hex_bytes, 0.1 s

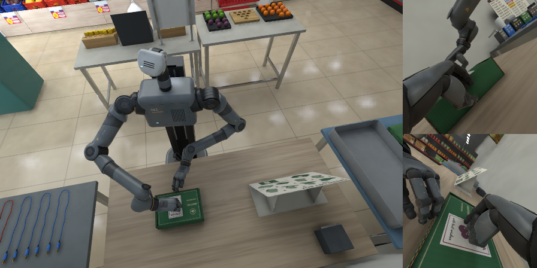R -170 1106 264, 35 93 4, 93 -35 -3, 0, tips 24 44 81, 24 53 125, 6 44 75, -13 40 67. L -188 1141 375, -17 77 -62, 21 64 74, 26, tips 17 -26 123, 25 -68 125, 6 -68 124, -13 -40 66. Base. Camera 1975, -3 83 55, 100 4 0

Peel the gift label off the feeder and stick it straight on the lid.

86C7EB803800800800FFF8008008008037F37FF800800800800800800800800800800800800BB3800800800800800800800800800800800800800800800
